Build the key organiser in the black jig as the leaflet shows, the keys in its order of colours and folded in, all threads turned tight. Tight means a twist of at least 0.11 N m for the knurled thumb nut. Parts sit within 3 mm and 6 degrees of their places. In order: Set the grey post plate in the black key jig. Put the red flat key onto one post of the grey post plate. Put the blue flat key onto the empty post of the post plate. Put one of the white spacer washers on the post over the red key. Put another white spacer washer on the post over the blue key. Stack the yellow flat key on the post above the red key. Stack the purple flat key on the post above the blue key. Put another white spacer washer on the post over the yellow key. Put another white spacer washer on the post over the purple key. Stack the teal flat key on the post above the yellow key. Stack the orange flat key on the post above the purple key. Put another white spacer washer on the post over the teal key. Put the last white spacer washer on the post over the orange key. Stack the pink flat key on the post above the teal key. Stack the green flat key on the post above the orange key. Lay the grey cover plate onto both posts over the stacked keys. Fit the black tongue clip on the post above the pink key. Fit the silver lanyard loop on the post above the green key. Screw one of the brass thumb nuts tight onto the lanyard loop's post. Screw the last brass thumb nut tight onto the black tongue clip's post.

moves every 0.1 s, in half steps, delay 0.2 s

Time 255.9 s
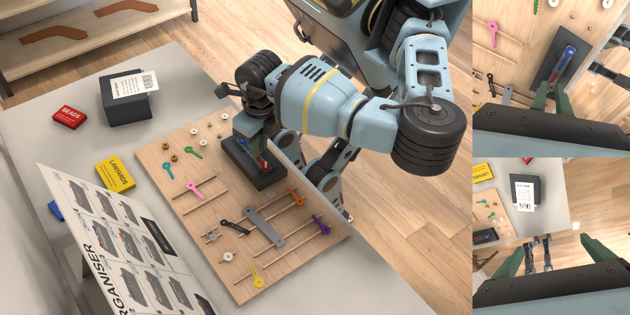C552 R437640499501600499445501583110e441612570 L505702406500600500566500575017e567641363

L505506494
hold
hold
L500500500
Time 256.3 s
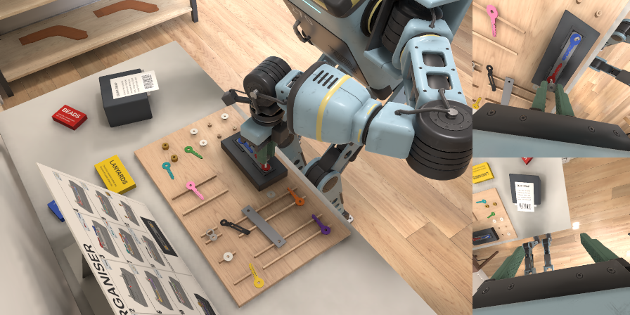C552 R437640499501600499445501583110e441612570 L508703403500600500566500575017e573642362

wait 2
L500512500
L501522502
L501522502
L500512500
L500506500
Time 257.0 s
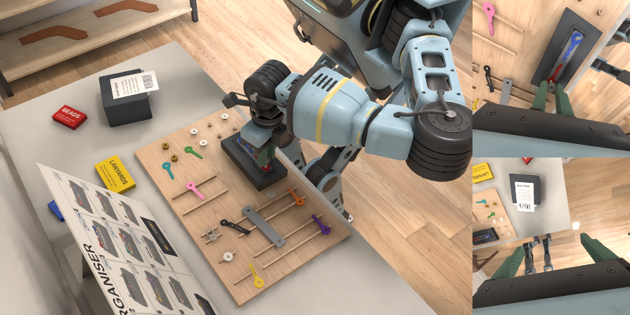C552 R437640499501600500445501583110e441612570 L508705403500600500566500575017e573643362

Le498492501
hold
hold
L500510500
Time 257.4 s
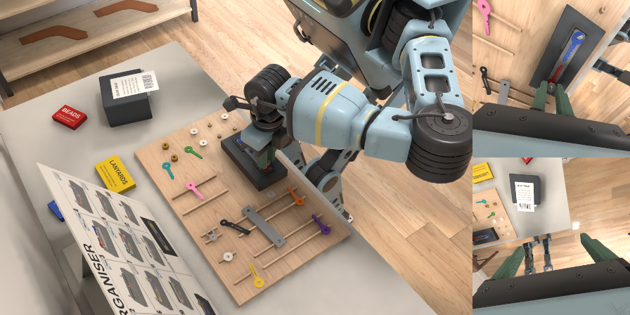C552 R437640499501600500445501583110e441612570 L508707403500600500566500575017e573644362

L500518500
L500518500
L500512500
L500508500
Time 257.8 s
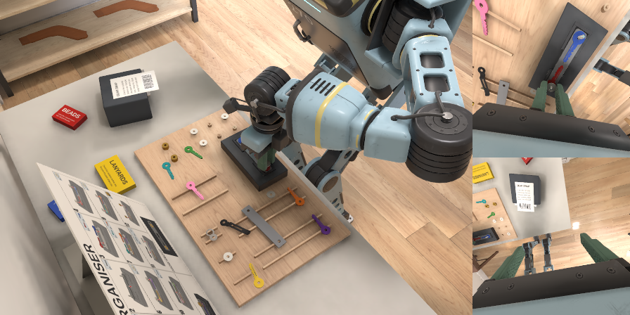C552 R437640499501600500445501583110e441612570 L508709403500600500566500575017e573644362

L500502500500500500510
L500500500500500500506
hold
hold
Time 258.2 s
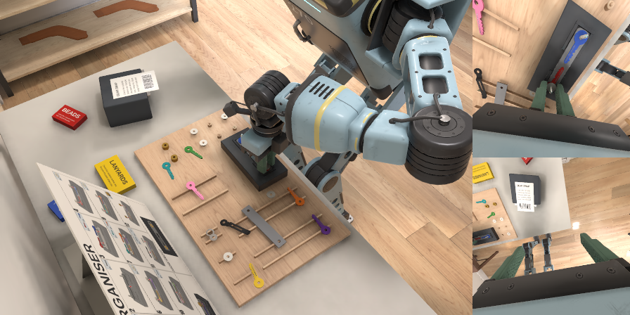C552 R437640499501600500445501583110e441612570 L508711403500600500566500575026e572645362

hold
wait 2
L498476501
L489456506500502500500
L459462526500508500500
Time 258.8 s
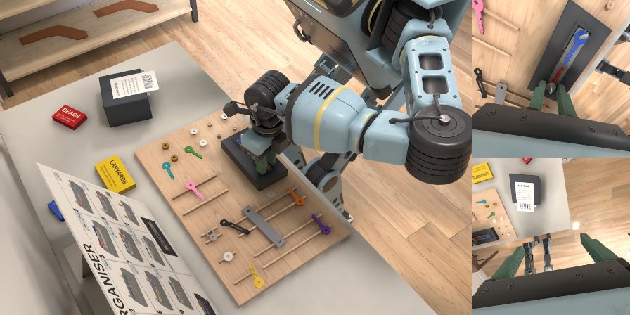C552 R437640499501600500445501583110e441612570 L508711403500600500566500575023e572645362

L427482546500514500500
L407500556500518500500e387488530
L406510559500520500500
L410510556500520500500
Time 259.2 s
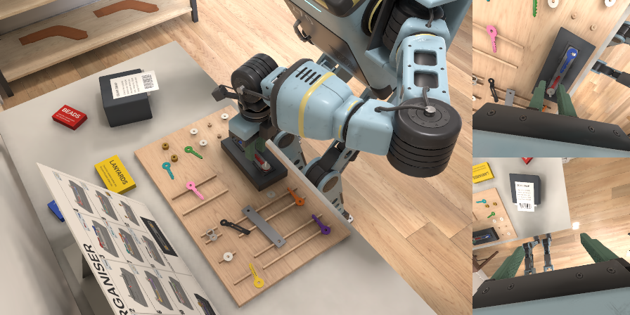C552 R437640499501600500445501583110e441612570 L502704406500600500569500572023e562642364

L416510554500516500500
L430510543500514500500
L447510533500512503500
L467510520500506503500
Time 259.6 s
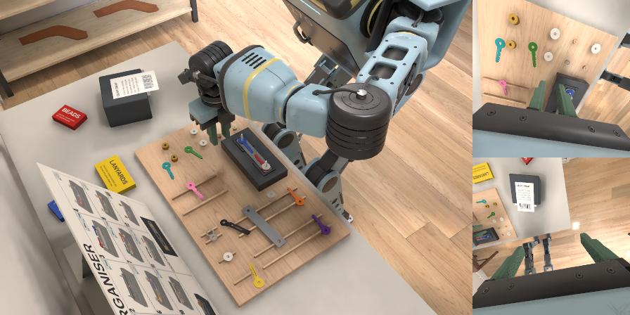C552 R437640499501600500445501583110e441613570 L482706419501600500579499562023e540642373

L483510510
L492506503500502500500e495500504
Le500492503
Re500496503
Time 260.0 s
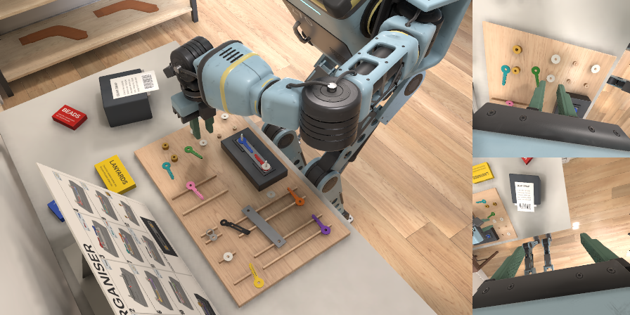C552 R437640499501600500445501583110e441613570 L472708425500600500583500556023e532644379

hold
hold
hold
hold
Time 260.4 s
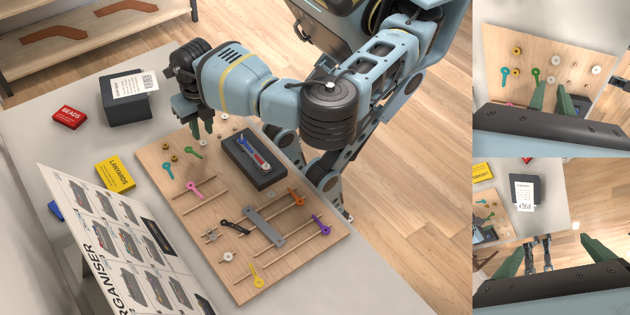C552 R437640499501600500445501583110e441613570 L471709425501600500583500556023e531644379

hold
L498524501
L498544501
L498542501e495516504
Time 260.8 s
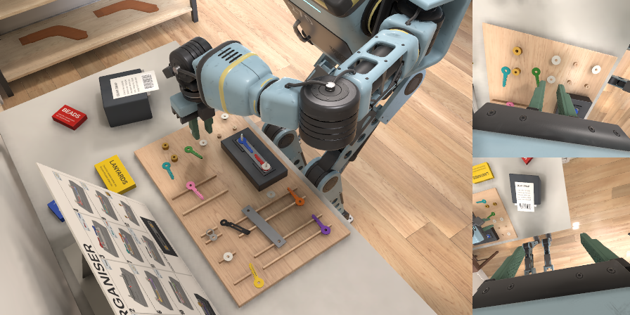C552 R437640499501600499445501583110e441612570 L471709425500600500583500556023e532644379

L500526500
L500514500501500502500
hold
hold
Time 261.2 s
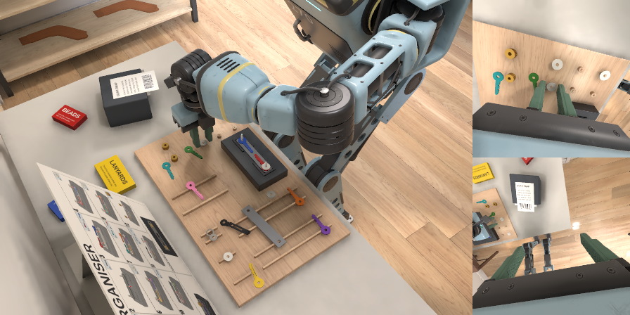C552 R437640499501600499445501583110e441612571 L471717426500600500583500556023e531647379

hold
L500498500500500500490
hold
hold
hold
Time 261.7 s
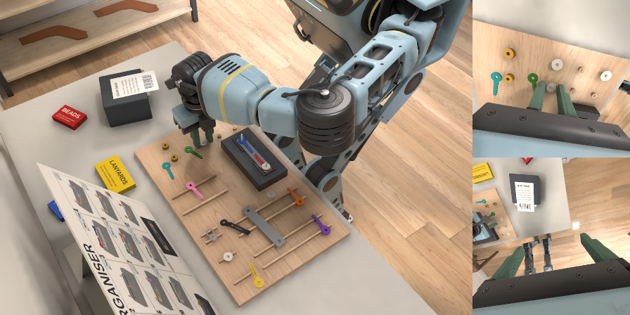C552 R437640499501600500445501583110e441612571 L471717425500600500583500556019e531648379

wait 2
L504472499
L516446498
L552440493
L587452489
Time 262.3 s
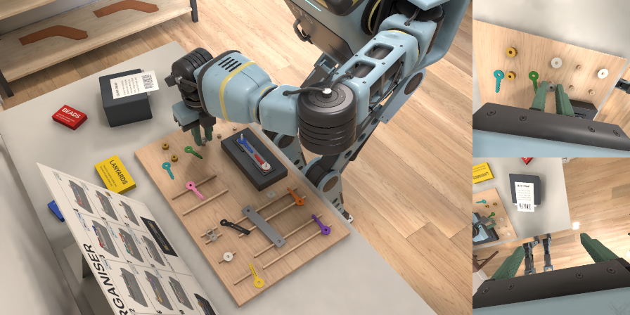C552 R436640499501600500445501583110e441612571 L472713425500600500583500556018e531647379

L593464487e568474461
L579476488e558478471
L554490494
L530500497
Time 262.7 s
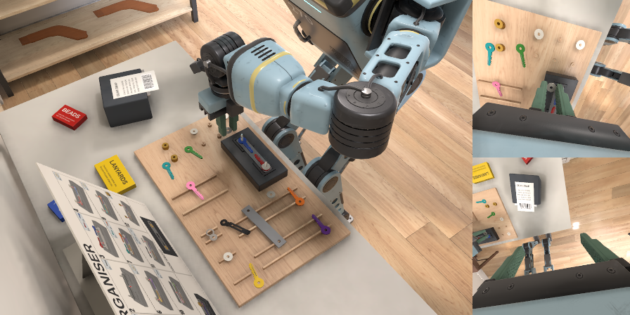C552 R437640499501600500445501583110e441612570 L489703423499600500583501556018e543641372

L514506499
hold
hold
hold
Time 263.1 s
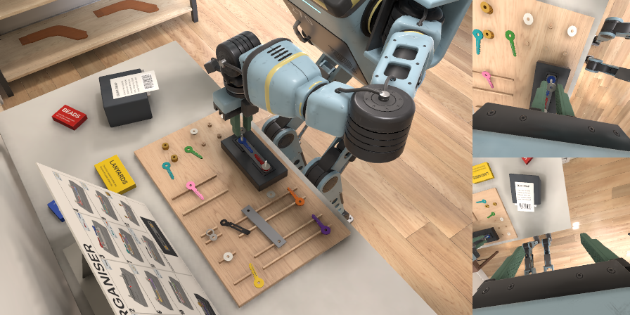C552 R437640499501600500445501583110e441613570 L494703423500600500583500556018e549640369

hold
L500512500
L500522500
L500522500
L500514500
hold
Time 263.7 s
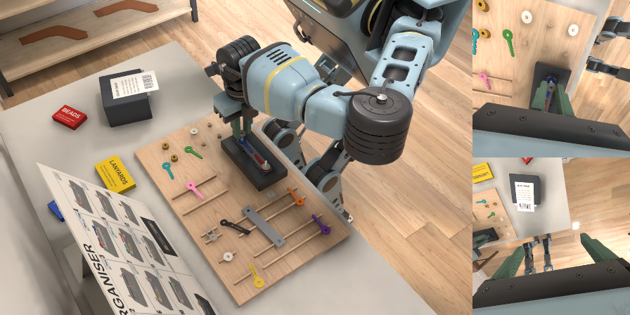C552 R437640499501600500445501583110e441613570 L495706423500600500583500556018e549641369

hold
hold
L500510500
L500518500
L500518500
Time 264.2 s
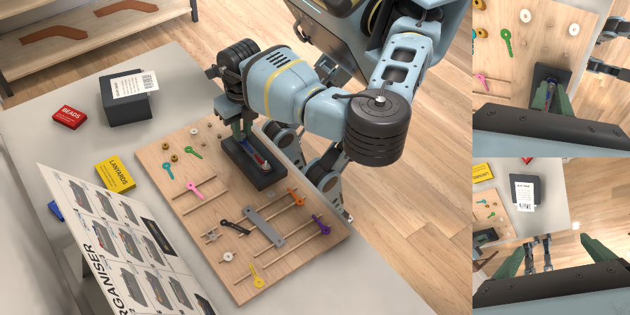C552 R437640499501600500445501583110e441613570 L495707423500600500583500556018e549642369

L500514500
L500508500
L500502500500500500510
L500500500500500500505
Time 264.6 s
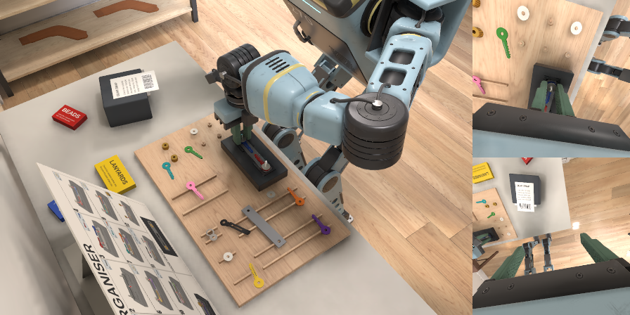C552 R437640499501600500445501583110e441613570 L495711423500600500583500556018e548644369

hold
hold
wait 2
L499474496
L501454484500500500504
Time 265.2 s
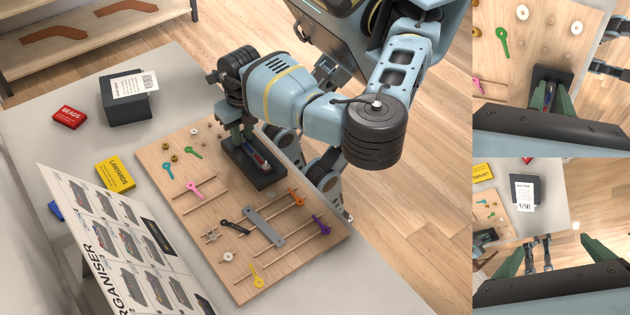C552 R437640499501600500445501583110e441613570 L495711423500600500583500556023e548644369

L504460446500496500500
L511482409500494500500e566490478
L513498388500494500500
L513506382500492500500
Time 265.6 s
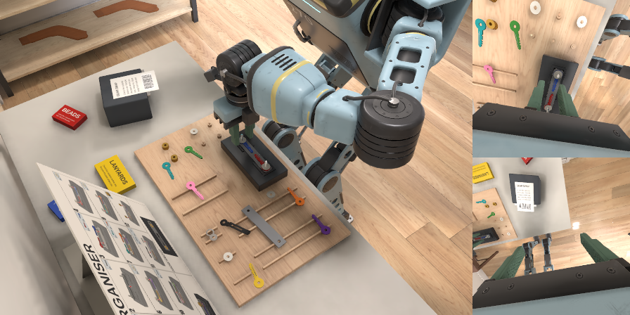C552 R437640499501600499445501583110e441613570 L495704417500600500582500557027e553642367

L513510382499492498500
L512508380497494500500
L513508382498494501500e550504493
L513510382500492500500e542502496
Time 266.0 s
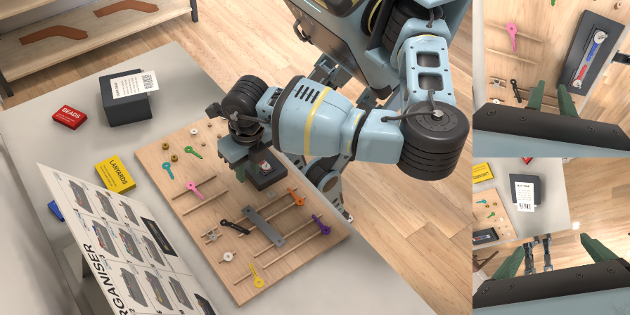C552 R437640499501600499445501583110e441612570 L498705389500600500579500562027e569643363

L511508382500492500500e530506497
L512508383498492501500e519508498
L513510388498492501500e512508499
L510506394498494501500e500502500
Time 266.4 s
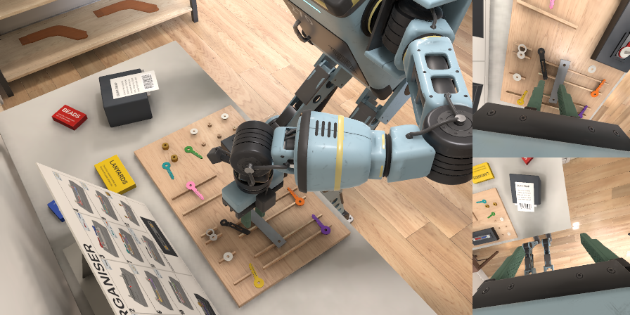C552 R437640499501600500445501583110e441612570 L501707363500600500575500566027e577644362

L508508411499494498500
L505506431
L505510456500498500500
L502510476498498501500
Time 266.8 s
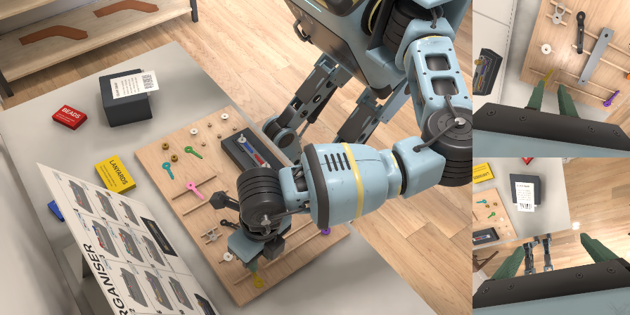C552 R437640499501600499445501583110e441612571 L504709341500600500572500569027e578646361

hold
hold
hold
L500500500
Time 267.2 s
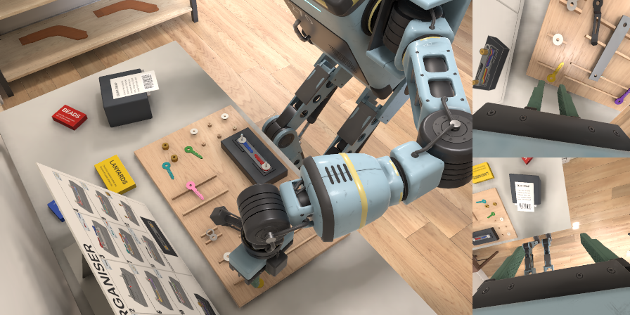C552 R437640499501600500445501583110e441612571 L504710337500600500571500570027e577647362

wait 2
L498524501500498500500
L497546500500496500500
L497546500
L500530500
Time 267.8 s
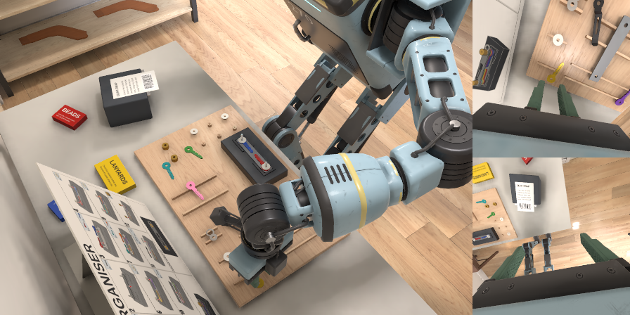C552 R437640499501600499445501583110e441612571 L504710337500600499571501570027e576648362

L500514500
hold
hold
L500504500500500500485
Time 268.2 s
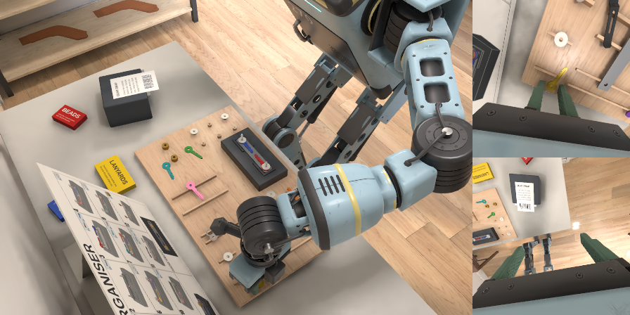C552 R437640499501600499445501583110e441612571 L504719337500600500570500571027e575650362

hold
L500502500500500500500
hold
hold
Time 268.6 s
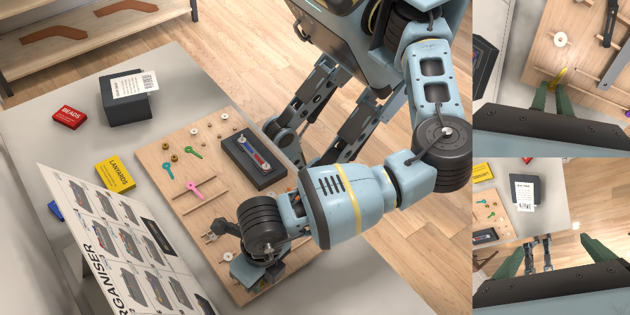C552 R437640499501600499445501583110e441612571 L504719337500600500570500571018e575650362

hold
L498474501
L500446510
L503436550500496500500e522470499
L507448592500492500500e534472499
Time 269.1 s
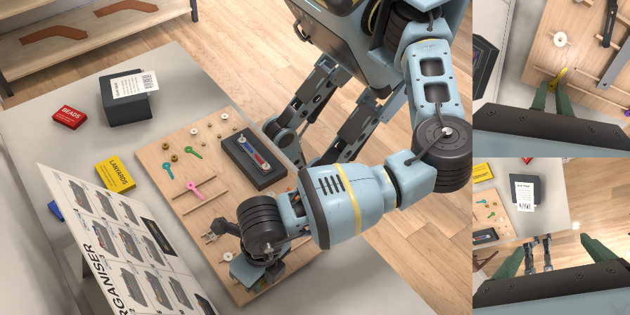C552 R437640499501600500445501583110e441612571 L504717337500600500570500571018e576650362

L509466618500490500500e533482500
L511480627502488499500e520488500
L512488632502488499500
L512490632502490499500
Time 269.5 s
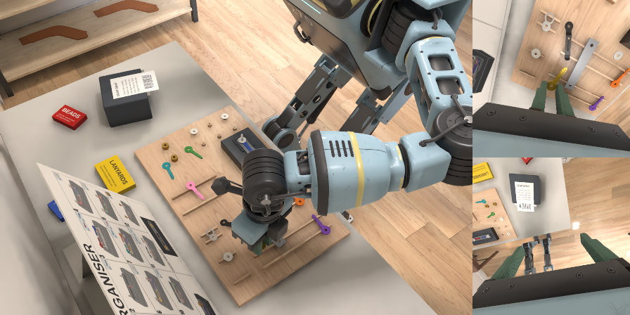C552 R437640499501600500445501583110e441613570 L505706354500600499567501575018e581645361

L510488628502490499500
L509490624502490499500
L508492607503490500500e468490501
L507494585503492500500e469486506
